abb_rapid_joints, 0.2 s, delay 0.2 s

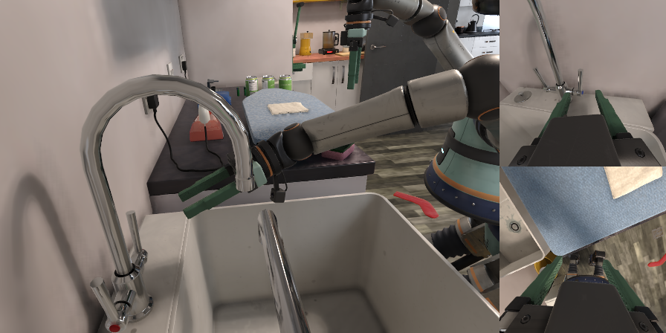R joints 142 -14 -119 43 -27 104 -128, 406 66 1104, 0 0 -100, 0 -100 0, 80. L joints -39 130 13 81 -139 43 -75, 606 614 988, 68 66 -33, 70 -71 0, 49. Torso joints 204. Camera 310 971 1262, 39 -81 -43, -91 -41 -6
T_ROB_R: MoveAbsJ [142.2,-14.2,-118.5,43.4,-27.3,103.7,-128.1], vmax, fine, tool0;
T_ROB_R: g_MoveTo 80.0;
T_ROB_L: MoveAbsJ [-39.3,129.7,13.0,81.5,-139.2,43.0,-75.0], vmax, fine, tool0;
T_ROB_L: g_MoveTo 48.9;
Set_torso [204.0];

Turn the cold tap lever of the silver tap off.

T_ROB_L: MoveAbsJ [-32.3,128.5,10.9,92.0,-140.3,50.3,-73.3], vmax, fine, tool0;
T_ROB_L: g_MoveTo 79.9;
